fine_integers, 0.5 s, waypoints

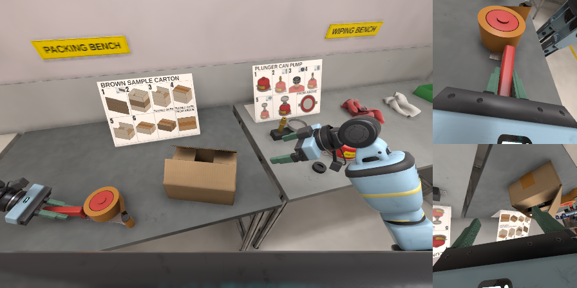R 473 -214 191, 39 59 -70, -83 55 0, 110. L 331 510 27, -1 -80 -60, -100 0 2, 22. Base. Head 0 45. Camera 91 0 596, 71 0 -71, 0 -100 0
47329,-21355,19071,-11404,21170,4718,10956,33095,51049,2745,16746,-16522,8135,2186,0,0,0,-1,7857

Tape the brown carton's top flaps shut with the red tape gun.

47294,-21382,19096,-11403,21163,4714,10956,34293,49678,15066,16651,-16570,8187,18,83,-54,-4,0,7689
